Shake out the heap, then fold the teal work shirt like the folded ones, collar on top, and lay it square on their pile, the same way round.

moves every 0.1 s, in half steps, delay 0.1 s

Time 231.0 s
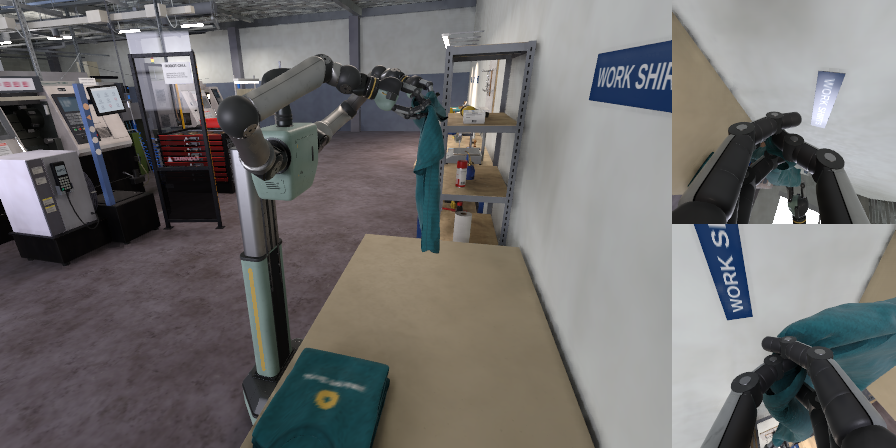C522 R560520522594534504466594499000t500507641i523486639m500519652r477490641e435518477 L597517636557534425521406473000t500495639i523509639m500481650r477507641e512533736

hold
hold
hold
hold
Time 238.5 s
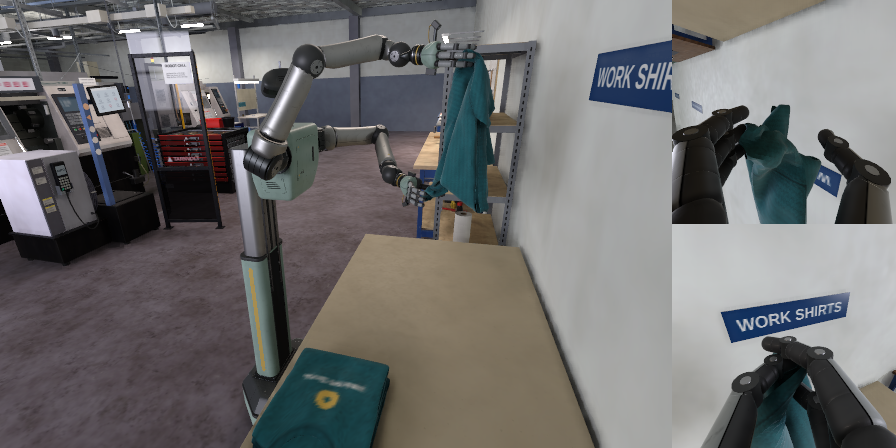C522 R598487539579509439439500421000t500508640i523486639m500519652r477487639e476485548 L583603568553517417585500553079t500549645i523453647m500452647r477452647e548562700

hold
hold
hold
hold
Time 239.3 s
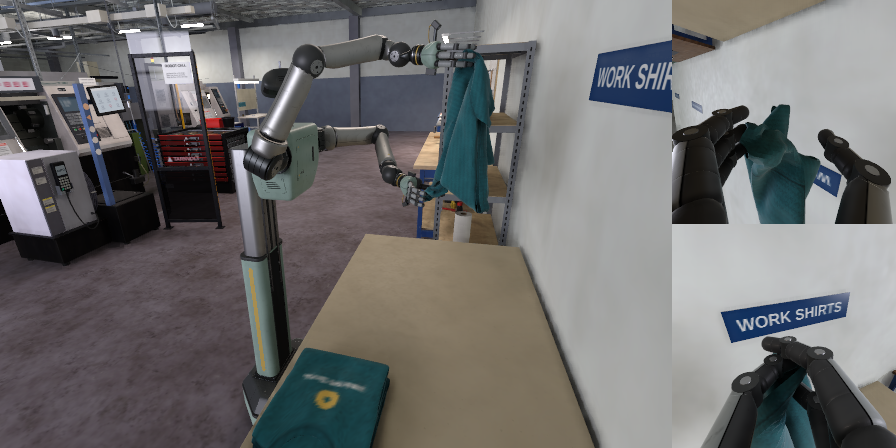C522 R598487539579509439439500421000t500508640i523486639m500519652r477487639e476485548 L583603568553517417585500553079t500549645i523453647m500452647r477452647e548562700

L488496513
L482494524
L476490530
L474490536
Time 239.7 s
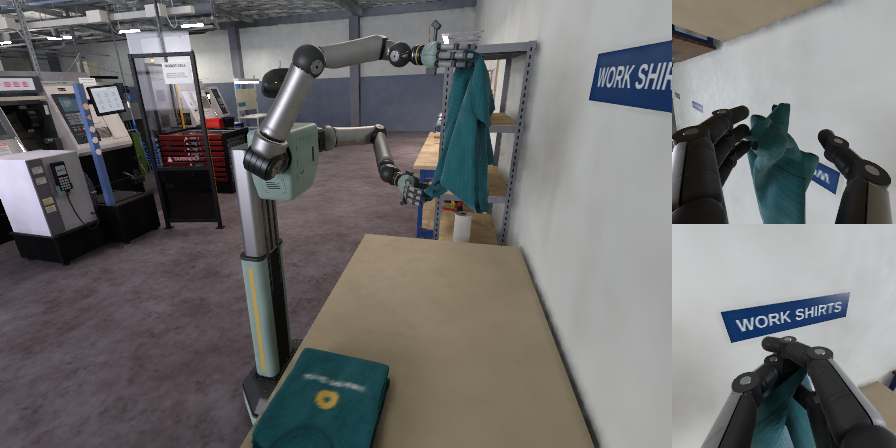C522 R598487539579509439439500421000t500508640i523486639m500520652r477487639e476485548 L581602572553517417584500554079t500549645i523453647m500452647r477452647e547562703

L473490538
L474490536
L475490534
L478492529
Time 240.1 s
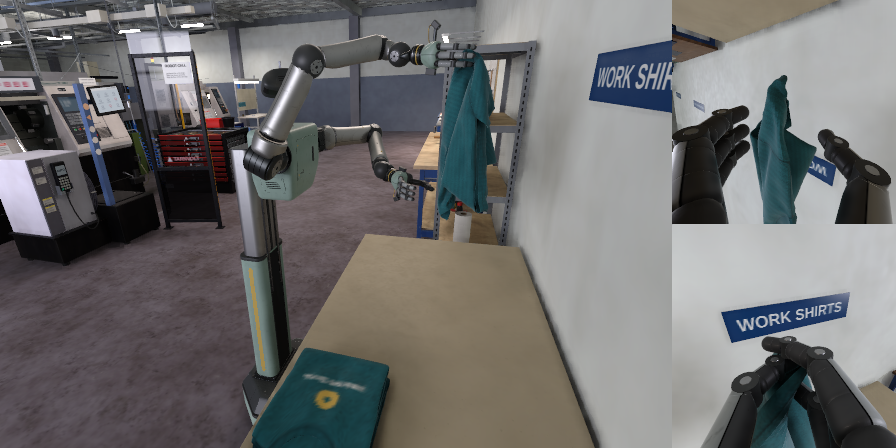C522 R597487539579509439439500421000t500509640i523486639m500520652r477487639e476485548 L575600580553517417584500554079t500549645i523453647m500452647r477452647e542562712

L483494522
L488496511
hold
L496498499
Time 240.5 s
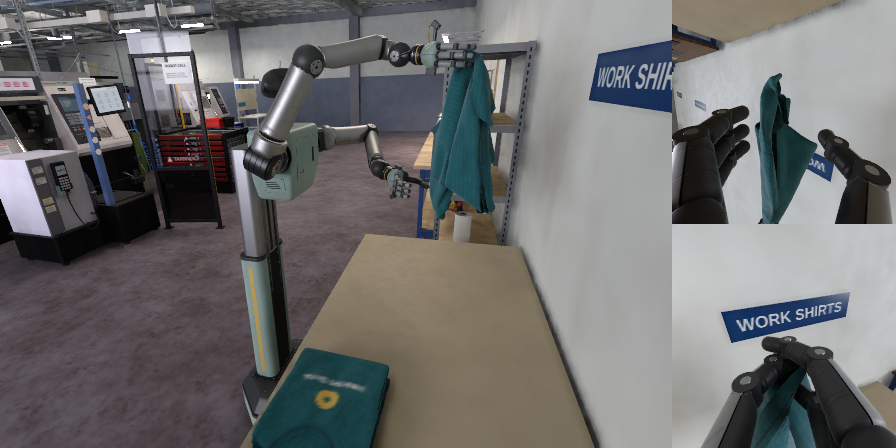C522 R597487539579509439439500421000t500508640i523486639m500519652r477487639e476485548 L573599585553517417585500553079t500549645i523453647m500452647r477452647e538562718

hold
hold
hold
hold
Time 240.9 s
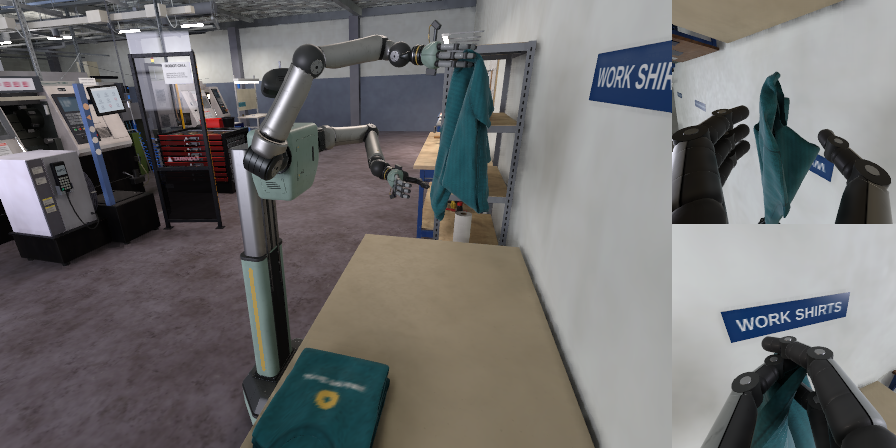C522 R598487539579509439439500421000t500508640i523486639m500520652r477487639e476485548 L573599585553517417585500553079t500549645i523453647m500452647r477452647e538562718

hold
hold
hold
hold
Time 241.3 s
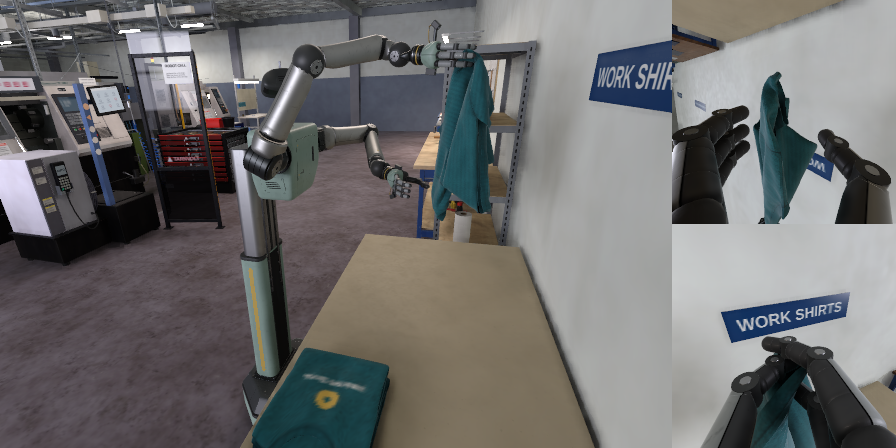C522 R598487539579509439439500421000t500508640i523486639m500520652r477487639e476485548 L573599585553517417585500553079t500549645i523453647m500452647r477452647e538562718

hold
hold
hold
hold
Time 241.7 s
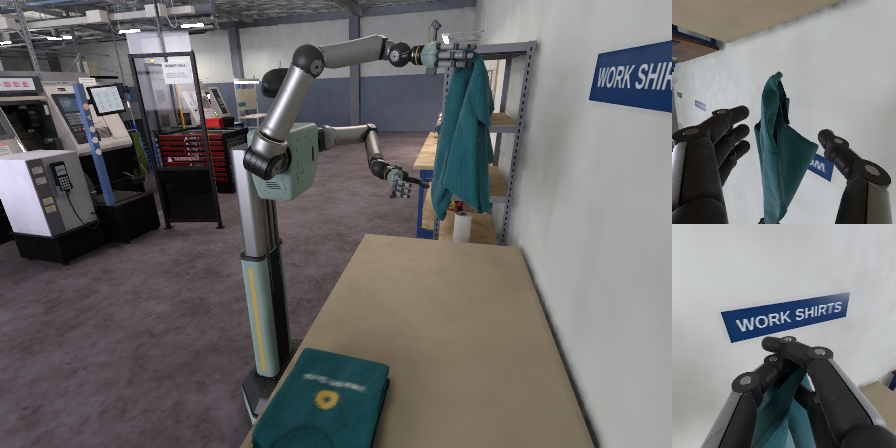C522 R598487539579509439439500421000t500508640i523486639m500519652r477487639e476485548 L573599585553517417585500553079t500549645i523453647m500452647r477452647e538562718

hold
hold
hold
hold
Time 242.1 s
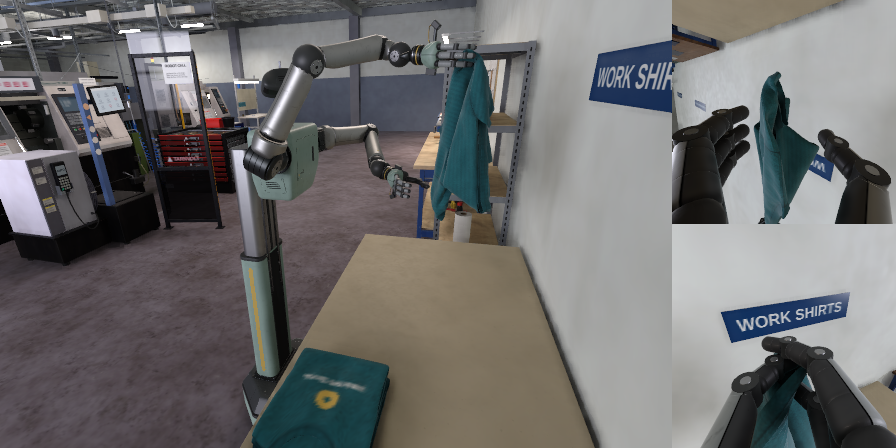C522 R598487539579509439439500421000t500508640i523486639m500520652r477487639e476485548 L573599585553517417585500553079t500549645i523453647m500452647r477452647e538562718

hold
hold
hold
hold
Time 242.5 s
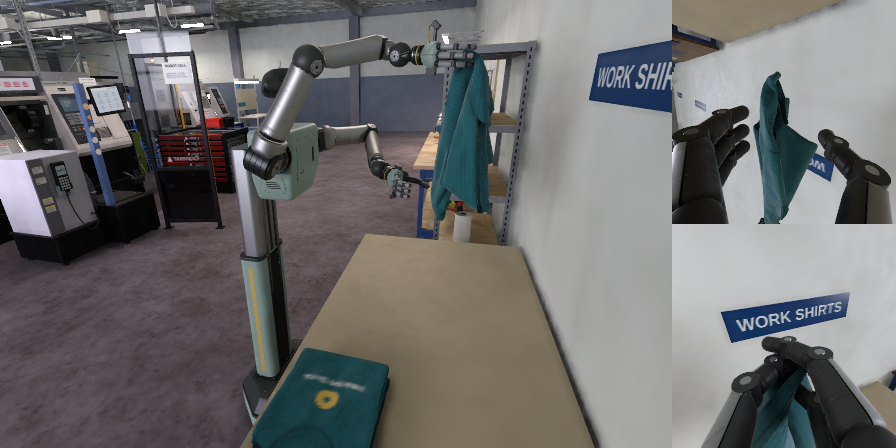C522 R598487539579509439439500421000t500508640i523486639m500519652r477487639e476485548 L573599585553517417585500553079t500549645i523453647m500452647r477452647e538562718

hold
hold
hold
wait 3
L497492497t500498500i500502500m500501500r500501500e505492497
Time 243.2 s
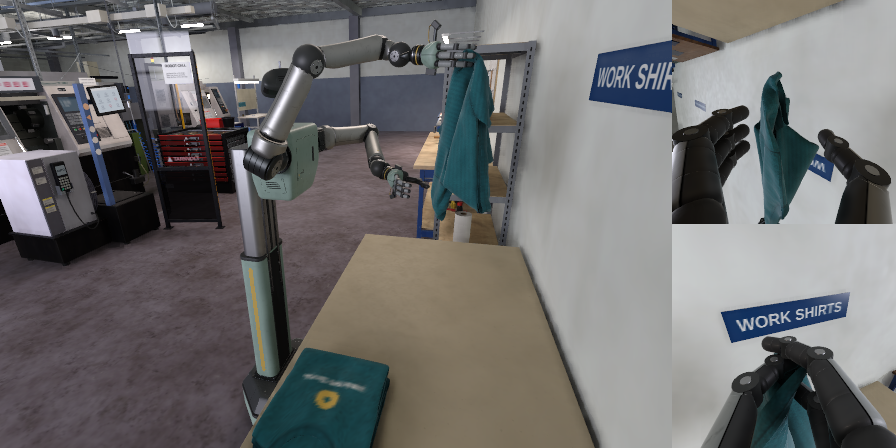C522 R598487539579509439439500421000t500508640i523486639m500520652r477487639e476485548 L573599585553517417585500553079t500549645i523453647m500452647r477452647e538562718

L498486493498500499500t500495500i500505500m500505500r500505500e508490494
L497478489496500499500t500491500i500508500m500508500r500508500e506490489
R494498498 L498474487497500497500t500489500i500511500m500511500r500511500
L500470487t500491500i500510500m500511500r500511500
